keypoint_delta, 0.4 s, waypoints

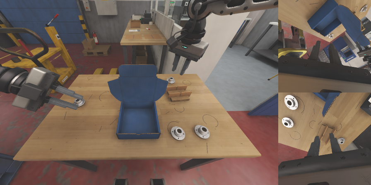R 171 214 354, 2 99 11, -70 -6 71, 29. L -209 239 196, 75 65 5, 49 -62 61, 25. Base. Head 0 45. Camera 466, 0 71 71, 100 0 0

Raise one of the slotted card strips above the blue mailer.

R538577535485501488511499506 L560563523525432518558425499 B500500500
